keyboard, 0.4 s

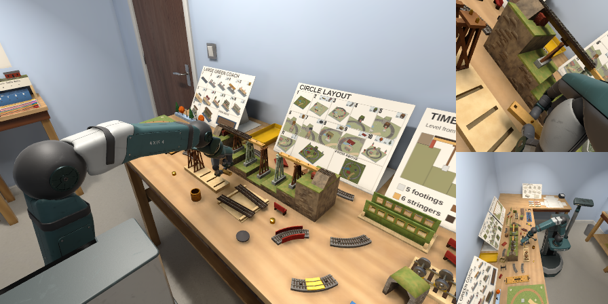R -46 509 718, 1 100 -1, 57 0 82, 3, tips 18 33 107, 18 57 108, 7 45 64. Base. Camera 562, -3 51 86, 100 7 0

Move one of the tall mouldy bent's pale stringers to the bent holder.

> a15 f33 q1 x3
